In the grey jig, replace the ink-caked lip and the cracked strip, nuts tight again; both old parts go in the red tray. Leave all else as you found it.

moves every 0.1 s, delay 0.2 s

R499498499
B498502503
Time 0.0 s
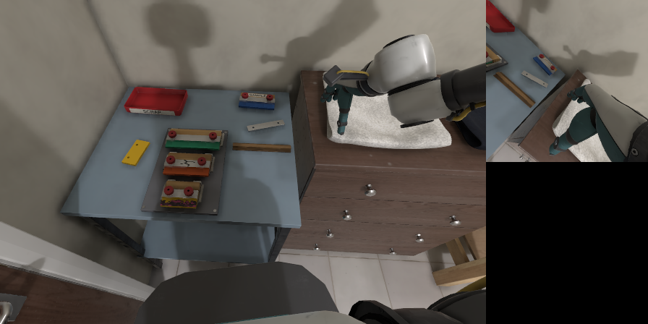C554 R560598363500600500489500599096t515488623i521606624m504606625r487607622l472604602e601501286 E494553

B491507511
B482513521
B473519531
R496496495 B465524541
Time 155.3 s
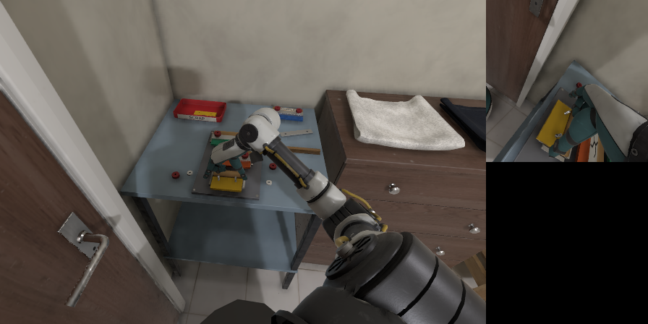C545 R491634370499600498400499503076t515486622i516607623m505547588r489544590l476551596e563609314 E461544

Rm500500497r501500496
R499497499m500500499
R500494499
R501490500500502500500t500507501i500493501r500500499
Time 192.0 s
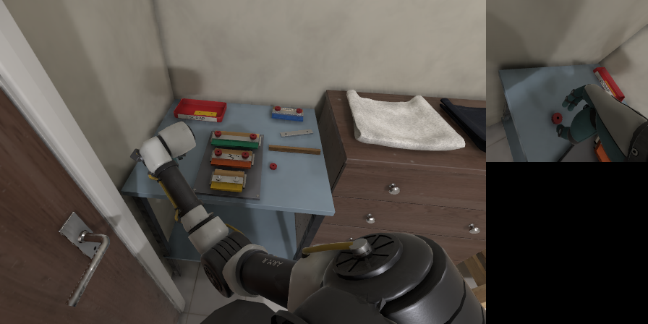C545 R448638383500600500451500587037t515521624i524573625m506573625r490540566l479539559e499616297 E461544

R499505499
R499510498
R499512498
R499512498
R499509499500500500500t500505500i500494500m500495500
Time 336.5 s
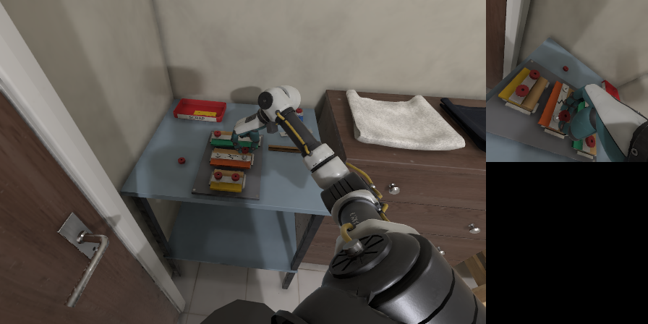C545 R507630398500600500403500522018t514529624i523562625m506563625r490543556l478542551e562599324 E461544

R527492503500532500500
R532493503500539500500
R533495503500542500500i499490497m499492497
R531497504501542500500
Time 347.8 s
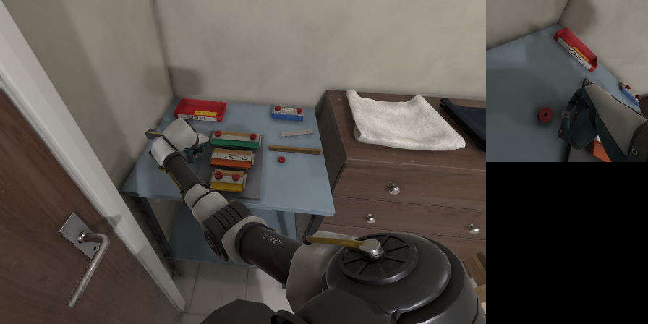C545 R461648404501600500510500599006t518531607i518560608m506544567r490542560l478541554e498607310 E461544

Rt500496501i500503500
Rt500494502i500506500
Rt499492501i499510500m500500503r500500502l500499502
Rt499496499m500499505r500500503l501499504
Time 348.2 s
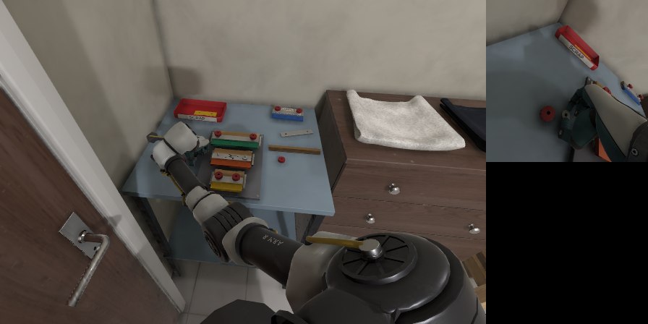C545 R461650404501600500511500599008t518530607i518561608m506544567r490542560l478541554e498607310 E461544

Ri499504499m500500505
Rr500500502l501499503
Rm500500502r500500502l500500502
R500495498l500500501
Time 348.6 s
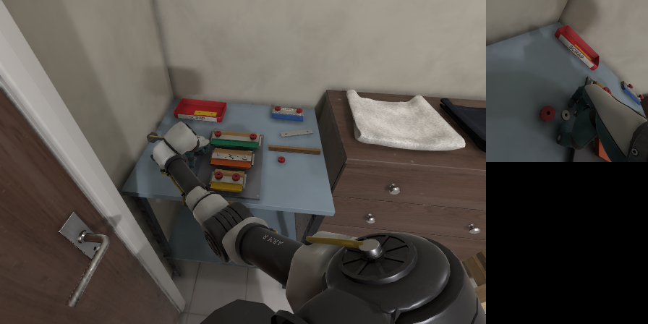C545 R461650404500600500511500599019t517523607i517571608m506543572r490542563l479540557e498607310 E461544

R500490498r500499501l500500501
R500483499r500499501
R500476499
R503471498r500499501
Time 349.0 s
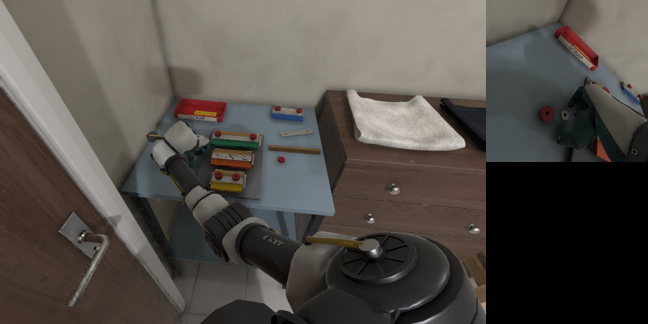C545 R461649404501600500511500599019t517523607i517571607m506543574r490541565l479539559e498607310 E461544

R507469497
R518472496
R530478495
R544485493
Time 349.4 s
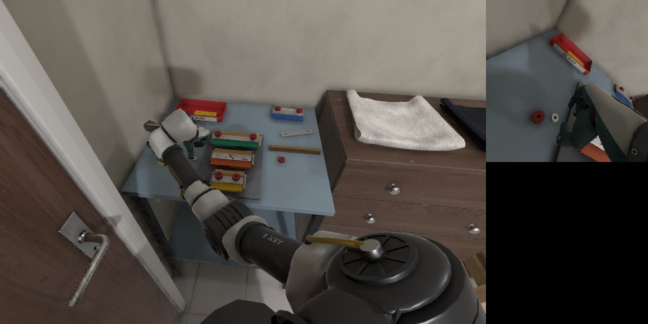C545 R462638404500600500511500599019t517523607i517571607m506543574r490540566l478539560e498607311 E461544

R552491492
R555497491500500500500
R555499491
R552501491
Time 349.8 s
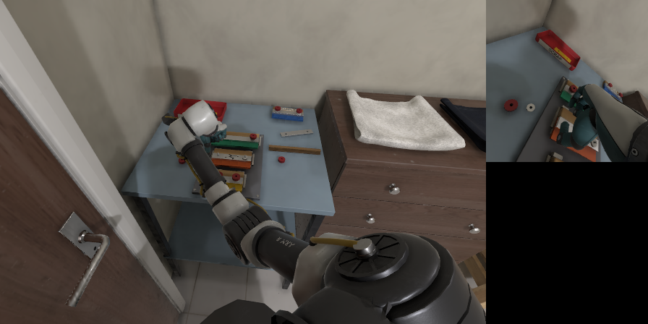C545 R480632402500600500511500599019t517523607i517571607m506543574r490540566l479539560e511613311 E461544

R545502492
R533503494
R521501496
R509499498
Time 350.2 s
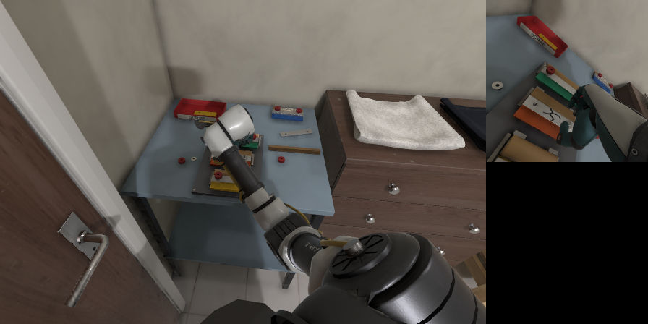C545 R502633399500600500510500599019t517523607i517571607m506543574r490540566l479539560e534618310 E461544

hold
hold
hold
hold
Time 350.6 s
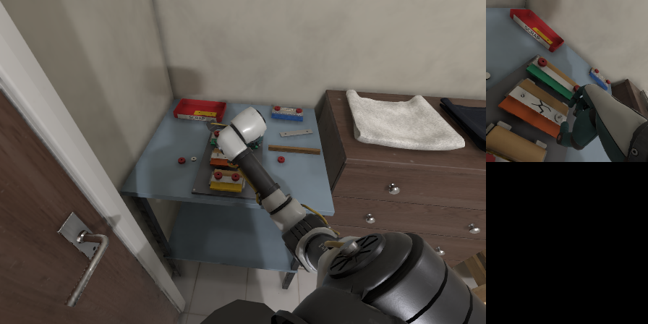C545 R507634398500600500510500599019t517523607i517571607m506543574r490540566l479539560e541618310 E461544

R500501498
R500505498
R499509498
R498512499
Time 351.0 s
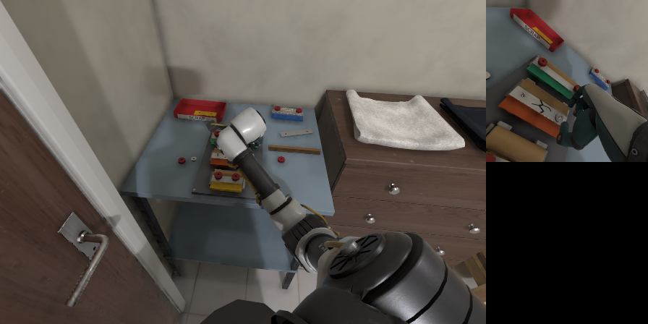C545 R507634398500600500511500599019t517523607i517571607m506543574r490540566l479539560e541618310 E461544

R499511499
R499509498
R499505498
R500502499
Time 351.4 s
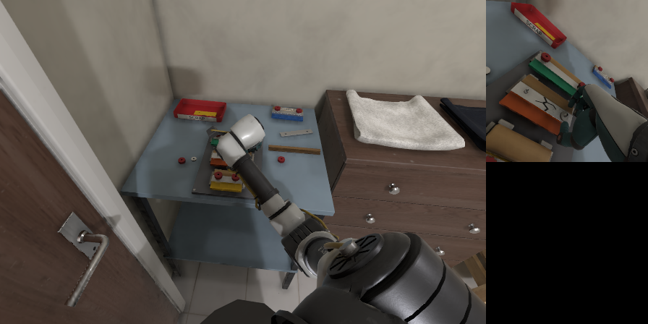C545 R507640398500600500511500599019t517523607i517571607m506543574r490540566l479539560e541620308 E461544

hold
hold
Rt501505500i501495500
hold
Ri500495500
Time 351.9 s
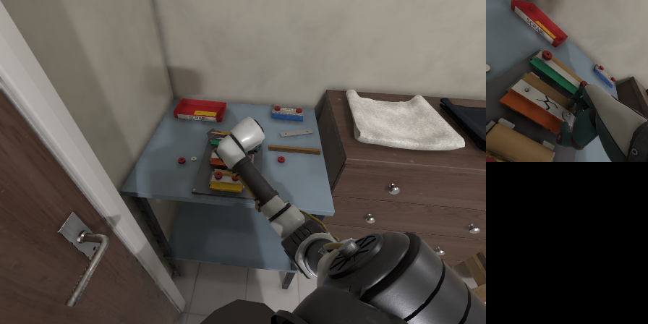C545 R507641398500600500511500599019t517523607i517571607m506543574r490540566l479539560e541620307 E461544

Rt500502500i500495501
hold
Rt500502500i501495500
Rt500503500i501494500
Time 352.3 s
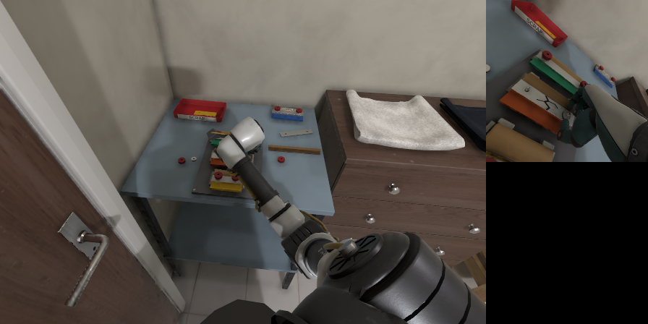C545 R507641398500600500511500599011t517528607i518564608m506543574r490540566l479539560e541620307 E461544

Rt500503500i500494500
Rt500500499i500499499
Rt501502498i501497497m500500499r500500499l500500499
Rt501503498i501496497m500500497r500500497l501500497
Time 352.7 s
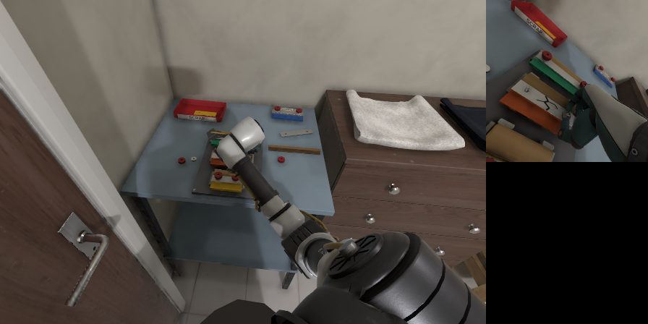C545 R507641398500600500511500599007t517530607i518560609m506543574r490540566l479539560e541620307 E461544

Rt501504499i501495498
Rt500502499i501496498m500500497r500500497l501500497
Rm500500497r500500497
Rr500501498l500501498
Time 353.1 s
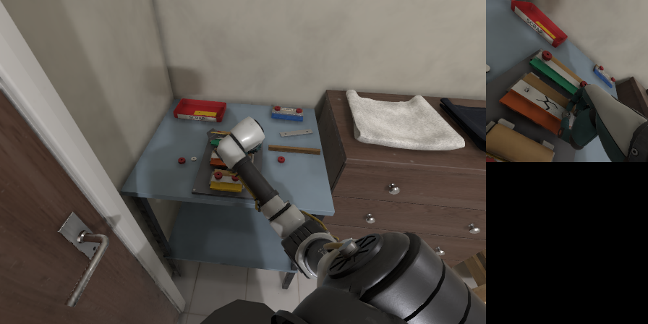C545 R507641398500600500511500599006t518531607i518561608m506543571r490540563l479539557e541620307 E461544

Rt499501499
R499498498
R499496498
R500494499
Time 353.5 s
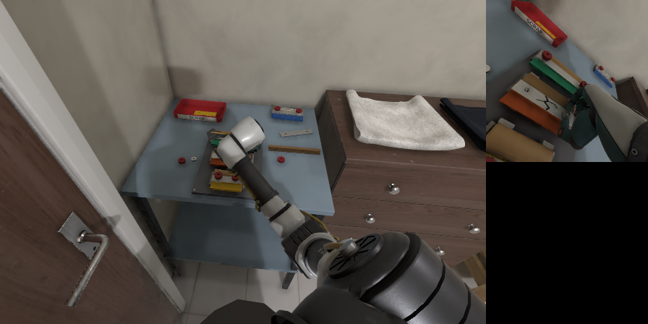C545 R507641398500600500511500599006t518531607i519561608m506543568r490541561l479540555e541620307 E461544

R500491499r500501499
R500488498
R502485498i500496498
R509484497
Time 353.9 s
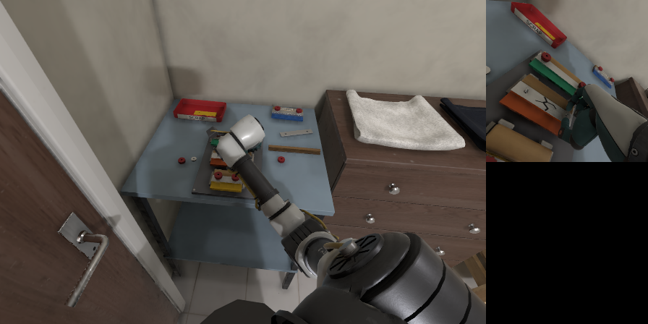C545 R507639398500600500511500599007t517531607i519561608m506543568r490541560l479540555e541620307 E461544

R519485496
R532489495
R541493493
R540501493
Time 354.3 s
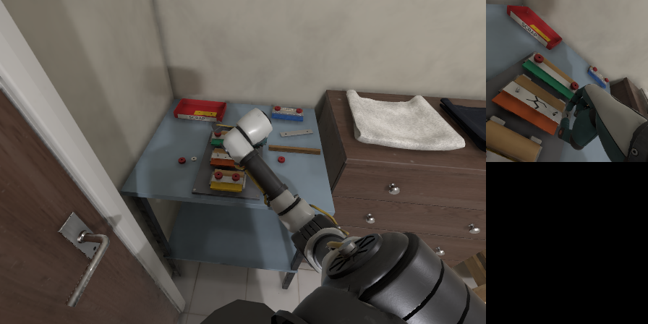C545 R513633397500600500511500599007t517531607i518561608m506543568r490541560l479540555e547618309 E461544

R533510494
R520519496
R508524497
R502526498
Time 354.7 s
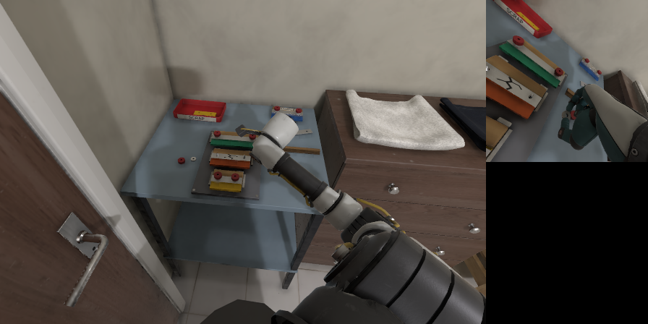C545 R528636395500600500510500599007t517531607i518561608m506543568r490541560l479540555e571609308 E461544

R500524499
R500518500
R500512500i501497499
R500506499t500501500i500499500
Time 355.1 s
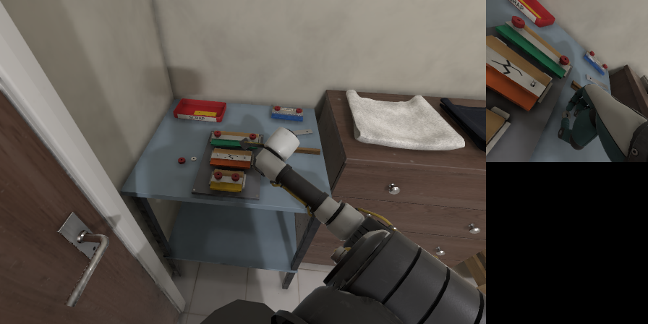C545 R530647394500600500511500599007t517531607i518561608m506543568r490541560l479540555e573611304 E461544

R499502499t500499500i500501500
Rt500496501i499503500
Rt499494500i499506500
Rt499494499i499509499m500500503r500500502l500500502
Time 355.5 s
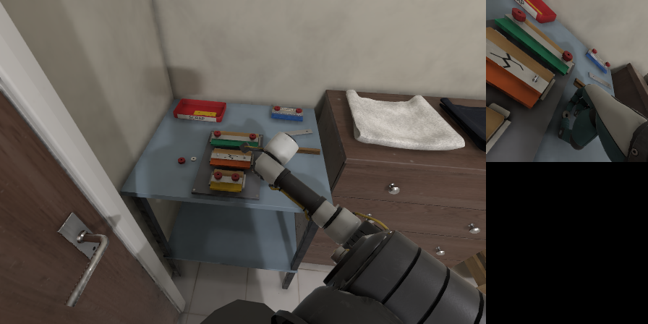C545 R530650394500600500511500599007t517530607i518561608m506543568r490541560l479540555e571613303 E461544

Rm500500504l500499503
Rm500500504
Rm500500503r500500502l500499503
hold
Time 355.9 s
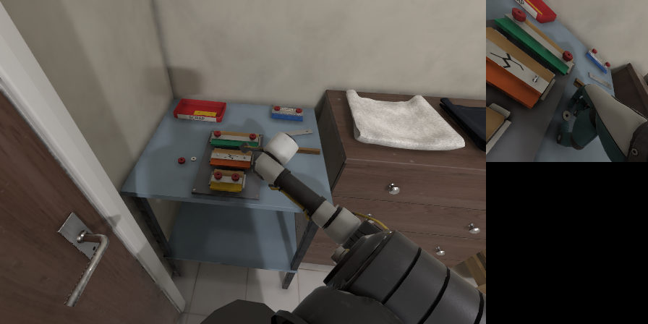C545 R530650394500600500511500599018t517523606i517570607m506543572r490541562l479540557e571613302 E461544

R499496499r500500502
R499492499r500500502
R500485499
R500478499r500499501
R498473499
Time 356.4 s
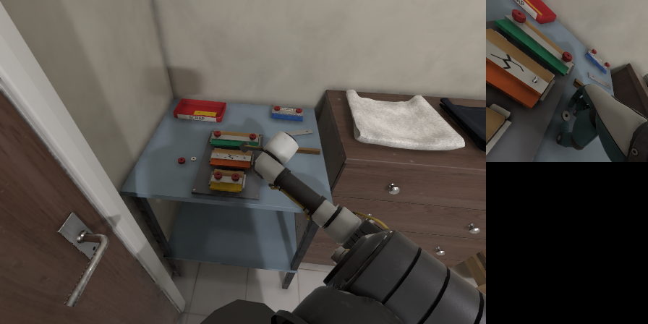C545 R529649394500600500511500599019t517523606i517571607m506543574r490541564l478539559e572613303 E461544

R495470500t500496500i500504500r500499501
R487473501501500500500
R477478503503500500500
R464486505504500500500
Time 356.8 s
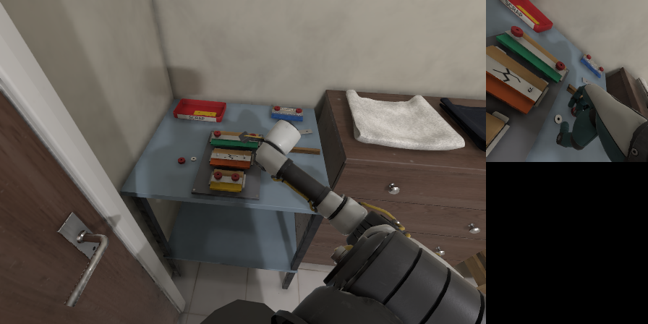C545 R529639394500600500511500599020t517522606i517572607m506543574r490540566l478539559e574608307 E461544

R456493506505500499500
R455499505505500499500
R460503504504500499500
R473503503503500499500
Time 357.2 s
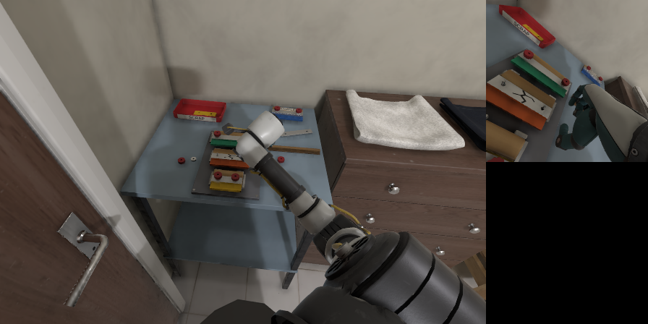C545 R515633397500600506511494599025t517519606i517575607m506543574r490540566l478539559e554617308 E461544

R484502501
R494501500
hold
R500498499501500500500
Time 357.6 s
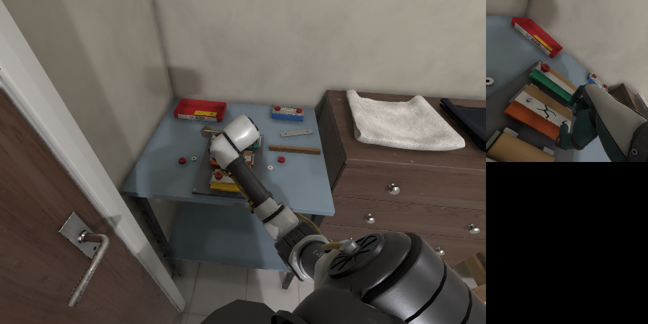C545 R503634399502600510511490599025t517519606i517575607m506543574r490540566l478539559e537621306 E461544

hold
R499498498
hold
hold
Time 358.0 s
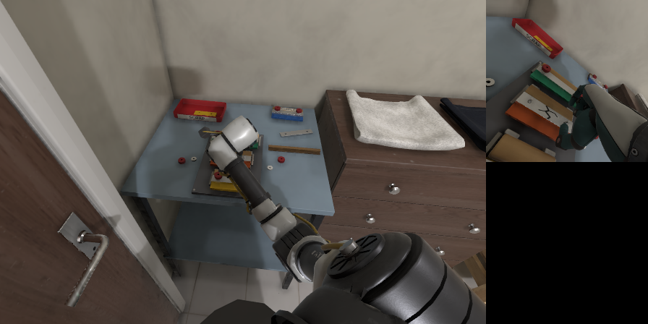C545 R503635399502599510511489599025t517519606i517575607m506543574r490540566l478539559e536621306 E461544

hold
R497500499
R492502499
R486504499
R482506500
R484508500500499501500
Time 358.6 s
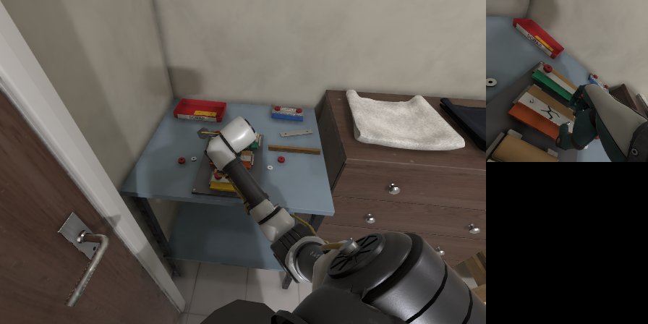C545 R501636399502599510511490599025t517519606i517575607m506543574r490540566l478539559e534621305 E461544

R489508500
R494508499
R498508499
R500506499
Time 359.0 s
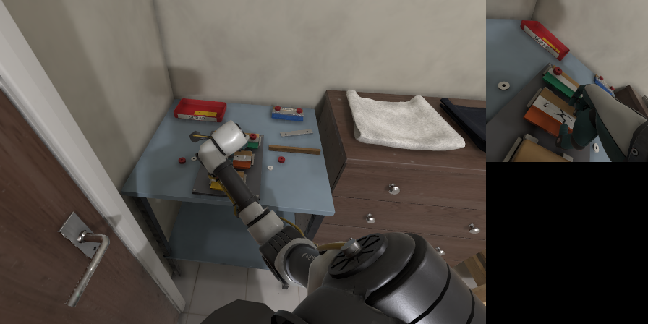C545 R495639399501599510510490599025t517519606i517575607m506543574r490540566l478539559e528622304 E461544

R500503499
hold
hold
Rt500504500i500495500
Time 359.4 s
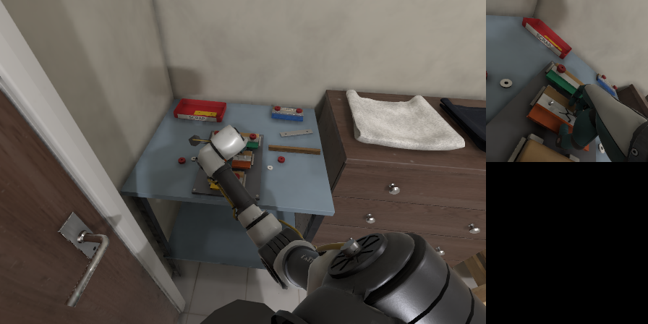C545 R494643399501599510510490599025t517519606i517575607m506543574r490540566l478539559e528622303 E461544

hold
Ri500495500
Ri500495500
Rt501503500i501495500
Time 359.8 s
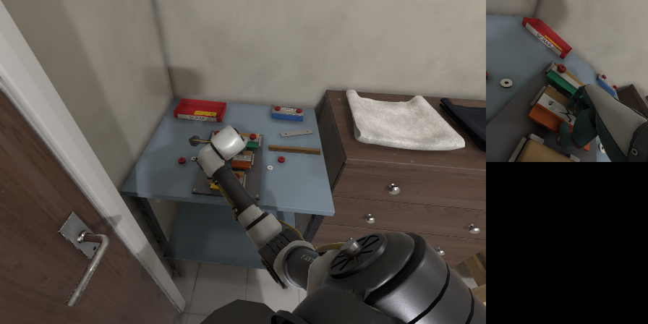C545 R494643399501599510510490599019t517523606i517570607m506543574r490540566l478539559e528622303 E461544

Ri501495500
Rt501503500i501495500
Rt500503500i500495500
Rt500504500i499500500
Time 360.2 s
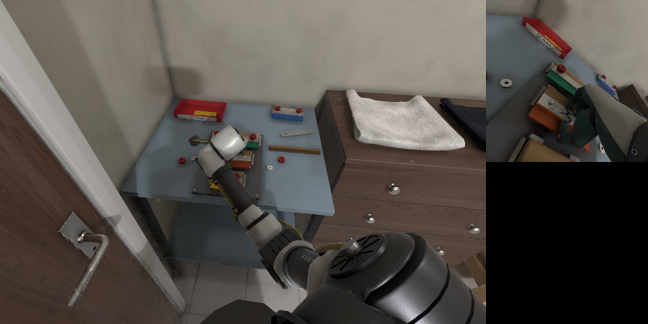C545 R494643399501599510510490599013t517526606i518565607m506543574r490540566l478539559e528622303 E461544

Rt500502499i500498499r500500499
Rt500503498i501496498m500500498r500500498l501501498
Rt500504498i501494498m500500497r500500497
Ri501493497m500500497r500500497l501500497
Rt500505498m500500497r500500497l500500498
Ri501492497m500500497r500500497l500500498
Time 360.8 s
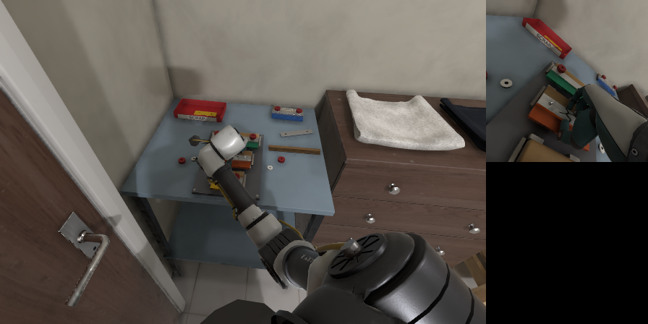C545 R494643400501599510510490599012t518527607i518564608m506543571r490540564l479540557e528622303 E461544

Rt500506497i502491496m500500497r500500497l500500498
hold
R500498499t500507497i502490496m500500497r499501498l500501498
R500496499
R499495499
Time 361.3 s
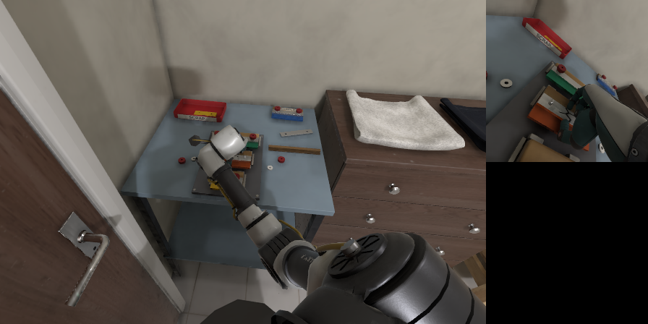C545 R494642400501599510510490599011t518528607i518564608m506543568r491540560l479540554e528622303 E461544

R499495498t500508496i501490495m500501498r500501498l500501498
R500495498
hold
R500497499m500501499r500501499
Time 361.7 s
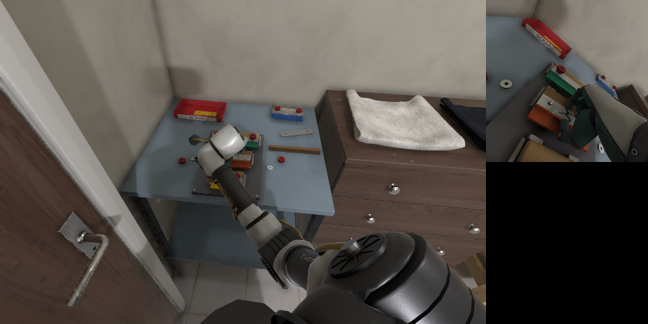C545 R494642399501599510510490599011t518527607i518564608m506544565r490541558l478541553e528622303 E461544

hold
hold
hold
hold
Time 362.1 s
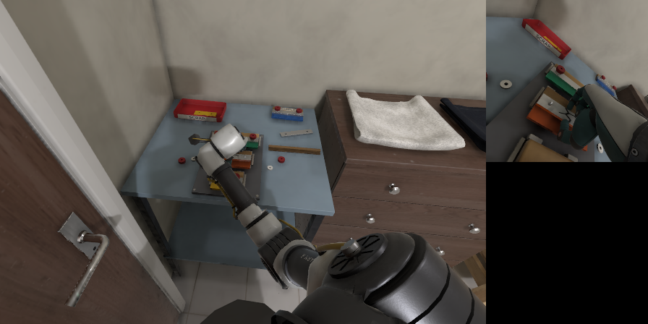C545 R494641399501599510510490599012t518527607i518564608m506545563r490542556l478541551e528622303 E461544

hold
R500497499500500501500
R500496499499499502500
hold
R500496498500499502500
R500495498
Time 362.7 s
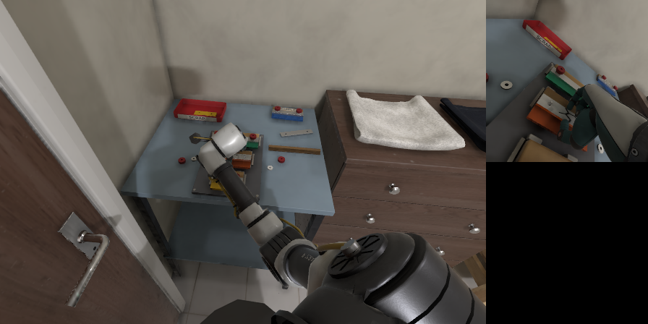C545 R494641399499600509509491599012t518527607i518564608m506545563r490542556l478541551e529622304 E461544

R500494499
R500494499499500500500
R500493499
R500493499
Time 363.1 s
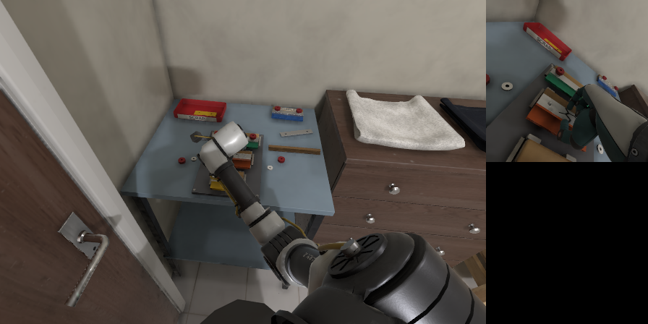C545 R494640399497600509509491599012t518527607i518564608m506545563r490542556l478541551e530622304 E461544

R500493498
R500492498
R500492499
R500491499
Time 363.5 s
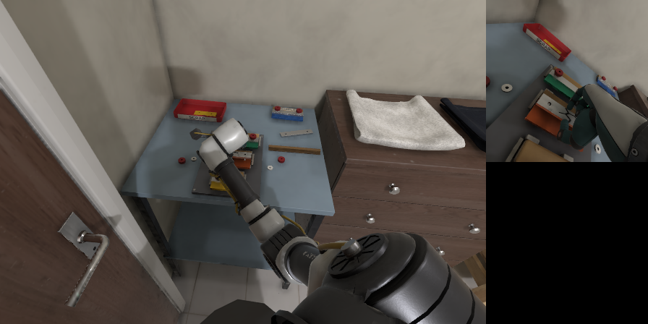C545 R494638399497600508509492599012t518527607i518564608m506545563r490542556l478541551e529621305 E461544

R500491498
R500491498
R499493499
hold
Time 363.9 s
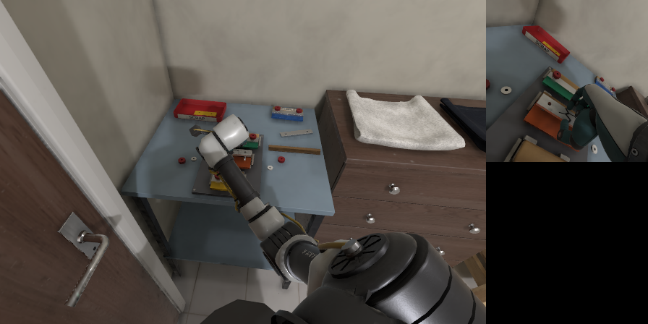C545 R494635399497600508509492599012t518527607i518564608m506545563r490542556l478541551e529621306 E461544

hold
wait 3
R502494499
R506491500500501500500
R516488502501502500500
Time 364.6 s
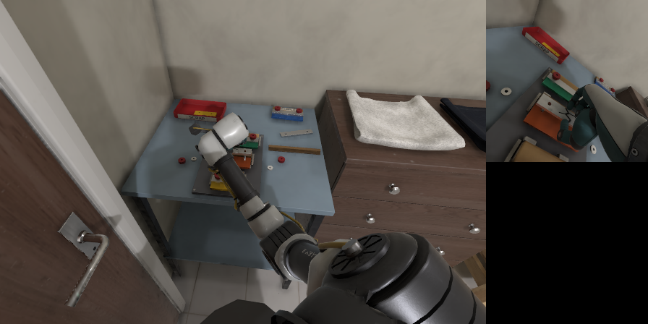C545 R494634399497600508509492599012t518527607i518564608m506545563r490542556l478541551e529620306 E461544

R527488504501504500500
R540489506500505500500
R549490508500506500500
R552492509500507499500
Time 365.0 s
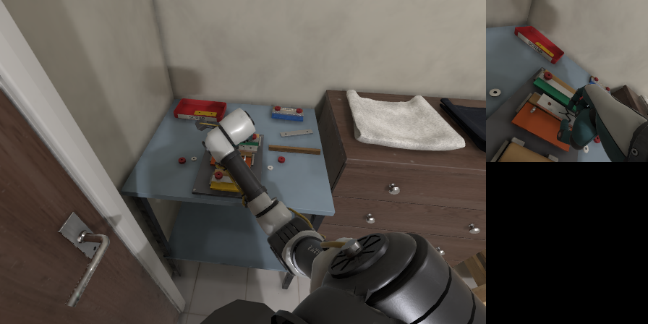C545 R501630401498600509512491599012t518527607i518564608m506545563r490542556l478541551e535619309 E461544

R552494509500507499500
R553495509500507499500
R553498509500507500500
R553501509501507500500
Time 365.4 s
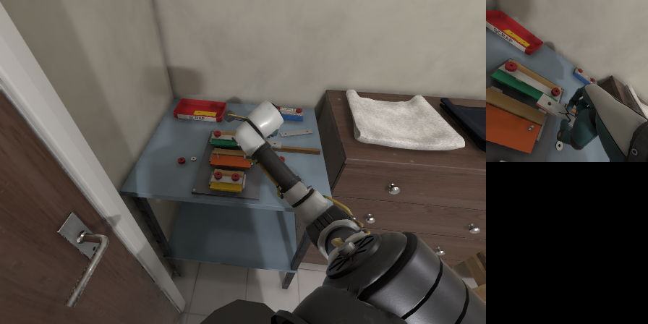C545 R523628405499600509521491597012t518527607i518564608m506545563r490542556l478541551e558612313 E461544

R552502509501506499500t499508495r500501499
R549503509500506499500
R543502508500506500500
R531501505500504500500
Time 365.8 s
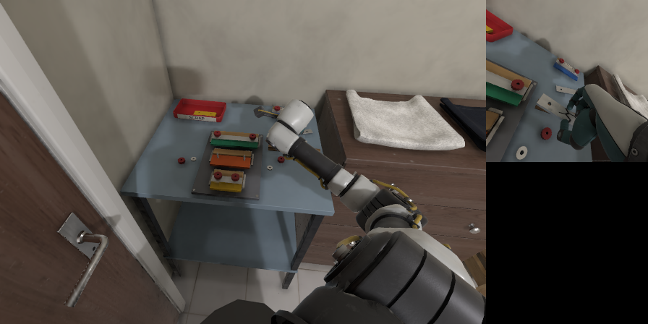C545 R545629409501600510531491595012t518527607i518564608m506545563r490542556l478541551e581597313 E461544

R519500503500502499500
R509499501
R502498499500501500500
hold
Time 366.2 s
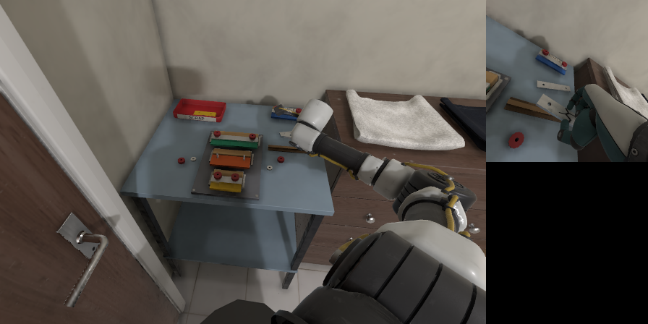C545 R559630412501600509536491593012t517528607i517564608m506545563r490543556l478541551e591584314 E461544

hold
R500498499
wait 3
B501499503
B503495512
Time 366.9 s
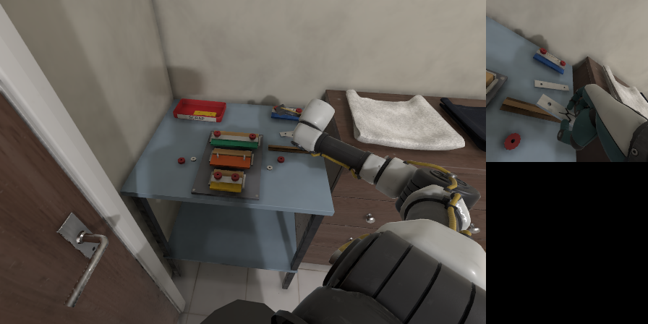C545 R560630412501600509537491592012t517528607i517564608m506545563r490543556l478541551e591583314 E461544

B507490524
B511485537
B515480548
B518477557
